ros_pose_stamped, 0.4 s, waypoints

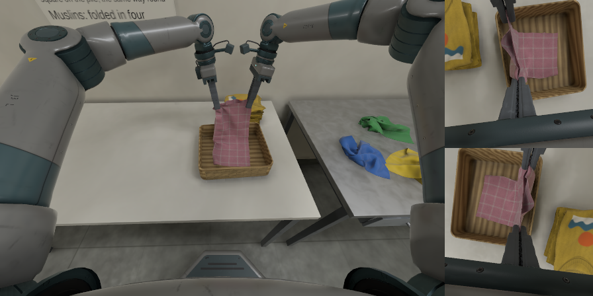R 701 -113 206, -10 20 -97, 99 9 -9, 2. L 689 22 209, -7 -18 -98, -99 -7 8, 2. Base. Head 0 49. Camera 135 0 574, 66 0 -75, 0 -100 0
right_pose: {position: {x: 0.7010, y: -0.1131, z: 0.2063}, orientation: {x: -0.674, y: -0.730, z: -0.039, w: 0.106}}
right_gripper: {position: 0.0024}
left_pose: {position: {x: 0.6894, y: 0.0221, z: 0.2092}, orientation: {x: 0.732, y: -0.675, z: 0.036, w: 0.091}}
left_gripper: {position: 0.0022}
base: {forward: 0.0000, left: 0.0000, turn_left: 0.000}
head: {pan: -0.001, tilt: 0.850}

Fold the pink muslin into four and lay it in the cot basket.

right_pose: {position: {x: 0.7010, y: -0.1131, z: 0.1943}, orientation: {x: -0.677, y: -0.729, z: -0.055, w: 0.089}}
right_gripper: {position: 0.0056}
left_pose: {position: {x: 0.6914, y: 0.0241, z: 0.1972}, orientation: {x: 0.731, y: -0.677, z: 0.049, w: 0.073}}
left_gripper: {position: 0.0000}
base: {forward: 0.0000, left: -0.0002, turn_left: 0.000}
head: {pan: -0.001, tilt: 0.848}
